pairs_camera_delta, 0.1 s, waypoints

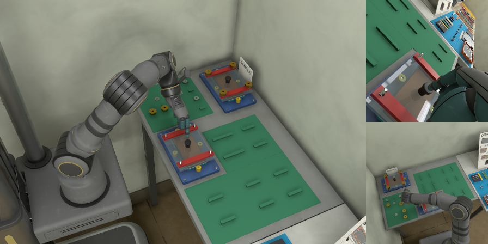R -5 11 1387, -1 65 76, 41 70 -59, 58, tips 13 -10 104, 13 86 105, 5 37 65. Base. Camera 1923, 0 -66 -75

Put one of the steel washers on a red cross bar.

position x=+0 y=+0 z=+0 rotation rx=+0.1 ry=+0.5 rz=+0.2 grip=+3 thumb thumb_x=+0 thumb_y=-1 thumb_z=+0 index index_x=+0 index_y=+3 index_z=-1 middle middle_x=+1 middle_y=+0 middle_z=-3
